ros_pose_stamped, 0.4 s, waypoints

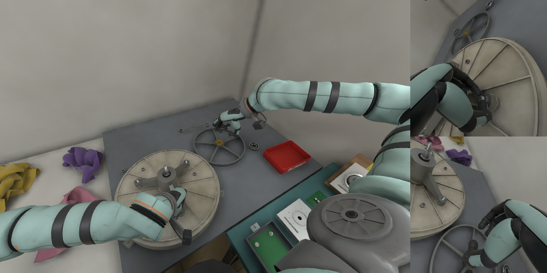R 432 -324 191, 0 0 -100, 82 57 0, 13, tips 14 22 91, 14 57 91, 5 37 62. L 321 -98 69, 0 0 -100, -71 71 1, 3, tips 14 -27 90, 15 -48 93, 5 -38 53. Base. Head -30 38. Camera 115 -45 560, 62 -39 -68, -49 -87 4
right_pose: {position: {x: 0.4317, y: -0.3243, z: 0.1909}, orientation: {x: 0.462, y: 0.887, z: 0.001, w: 0.001}}
right_gripper: {position: 0.0128}
right_thumb: {thumb_x: 0.0142, thumb_y: 0.0216, thumb_z: 0.0907}
right_index: {index_x: 0.0142, index_y: 0.0575, index_z: 0.0913}
right_middle: {middle_x: 0.0048, middle_y: 0.0367, middle_z: 0.0620}
left_pose: {position: {x: 0.3207, y: -0.0980, z: 0.0694}, orientation: {x: 0.383, y: -0.924, z: -0.003, w: 0.001}}
left_gripper: {position: 0.0031}
left_thumb: {thumb_x: 0.0145, thumb_y: -0.0270, thumb_z: 0.0905}
left_index: {index_x: 0.0153, index_y: -0.0478, index_z: 0.0926}
left_middle: {middle_x: 0.0054, middle_y: -0.0377, middle_z: 0.0531}
base: {forward: 0.0000, left: 0.0000, turn_left: 0.000}
head: {pan: -0.517, tilt: 0.666}

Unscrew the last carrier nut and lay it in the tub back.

right_pose: {position: {x: 0.4318, y: -0.3245, z: 0.1909}, orientation: {x: 0.462, y: 0.887, z: 0.001, w: 0.001}}
right_gripper: {position: 0.0129}
right_thumb: {thumb_x: 0.0141, thumb_y: 0.0217, thumb_z: 0.0907}
right_index: {index_x: 0.0138, index_y: 0.0576, index_z: 0.0913}
right_middle: {middle_x: 0.0048, middle_y: 0.0368, middle_z: 0.0623}
left_pose: {position: {x: 0.3186, y: -0.0977, z: 0.0679}, orientation: {x: 0.534, y: -0.845, z: -0.001, w: 0.000}}
left_gripper: {position: 0.0038}
left_thumb: {thumb_x: 0.0143, thumb_y: -0.0258, thumb_z: 0.0905}
left_index: {index_x: 0.0156, index_y: -0.0486, index_z: 0.0927}
left_middle: {middle_x: 0.0055, middle_y: -0.0377, middle_z: 0.0531}
base: {forward: 0.0000, left: 0.0001, turn_left: 0.000}
head: {pan: -0.519, tilt: 0.665}
